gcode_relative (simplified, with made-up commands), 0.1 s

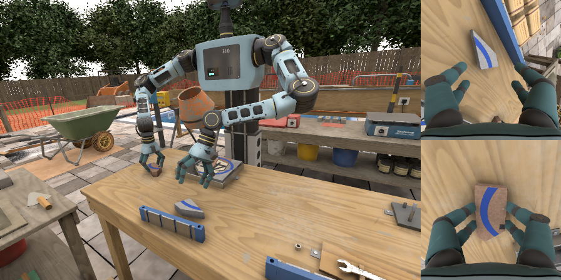R 403 -257 32, 0 0 -100, -96 28 0, 44, tips 18 -30 130, 19 30 131, -19 32 131, -19 -32 131. L 512 95 109, 47 -16 -87, 75 -45 49, 78, tips 18 47 131, 19 -47 131, -19 -48 131, -19 47 131. Base. Camera 943 489 458, -77 -54 -33, -55 83 -7

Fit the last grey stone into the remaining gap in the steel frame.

T1 G91 G1 X0.0 Y0.0 Z0.0 A0.0 B0.0 C0.0 S29.0
T2 G91 G1 X5.0 Y1.9 Z-5.2 A-2.0 B0.4 C3.8 S78.4
